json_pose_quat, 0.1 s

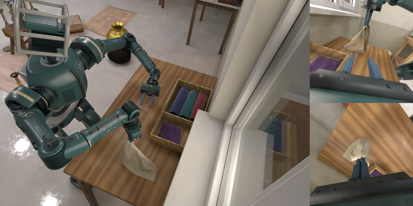R 467 -95 228, 0 -1 -100, -81 59 0, 2. L 425 174 171, 16 -96 -24, -99 -17 0, 40. Base. Camera 720 -558 1102, -21 62 -76, 92 39 6
{"right": {"position": [0.467, -0.095, 0.228], "rotation": [0.004, 0.453, -0.891, 0.004], "gripper": 0.002}, "left": {"position": [0.425, 0.174, 0.171], "rotation": [0.398, 0.602, -0.508, 0.471], "gripper": 0.040}, "base": [0.000, 0.000, 0.000]}

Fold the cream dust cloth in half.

{"right": {"position": [0.456, -0.085, 0.249], "rotation": [0.004, 0.401, -0.916, 0.004], "gripper": 0.003}, "left": {"rotation": [0.398, 0.601, -0.507, 0.472]}}
